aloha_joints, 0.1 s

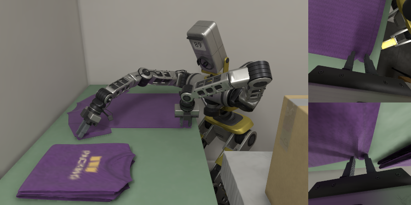R joints 106 7 -129 35 -73 49 37, 746 -182 817, 63 -8 -77, 13 99 0, 28. L joints 139 29 -129 119 -30 56 -76, 301 56 817, -25 -30 -92, -77 64 0, 28. Torso joints 175. Base. Camera 1060 812 1371, -56 -74 -38, -79 61 -2
[2.429, 0.515, -2.257, 2.082, -0.530, 0.981, -1.324, 0.25, 1.844, 0.130, -2.257, 0.605, -1.271, 0.862, 0.639, 0.25, 0.175, 0.000, 0.000, 0.000]

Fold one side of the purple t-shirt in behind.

[2.420, 0.505, -2.255, 2.070, -0.532, 0.980, -1.325, 0.20, 1.836, 0.136, -2.259, 0.608, -1.272, 0.860, 0.635, 0.20, 0.175, 0.000, 0.000, 0.000]
